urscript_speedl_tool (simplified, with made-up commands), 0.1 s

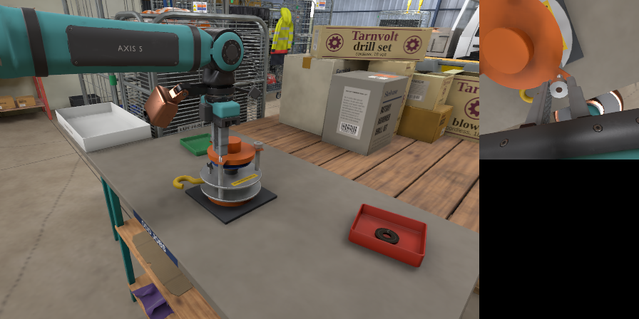R -42 271 622, 0 100 0, 50 0 -87, 22. Base. Camera 454, 1 43 90, 100 -2 0

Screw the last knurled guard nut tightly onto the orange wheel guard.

speedl(in_tool([0.001, 0.001, 0.005, 0.00, 0.00, 0.00]), a=5)
rq_move(255)
set_base([0.000, 0.000, 0.00])
